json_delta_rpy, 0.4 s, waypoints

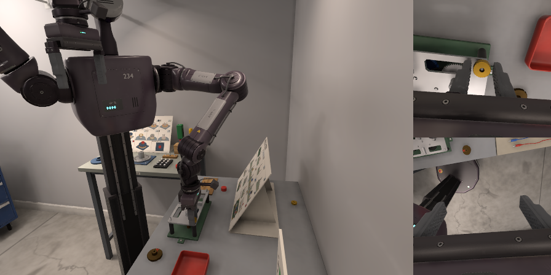R 333 -136 606, 0 0 -100, 59 -81 0, 110. L 351 126 87, 0 0 -100, 68 -74 0, 32. Base. Camera 962 -231 622, -78 56 -30, 60 80 -5

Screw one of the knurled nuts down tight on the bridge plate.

{"right": {"position": {"x": 1.0, "y": -0.8, "z": -0.2}}, "left": {"position": {"x": 0.3, "y": -0.5, "z": -0.8}, "rotation": {"roll": 0.4, "pitch": 0.3, "yaw": 21.6}, "grip": 0.35}}
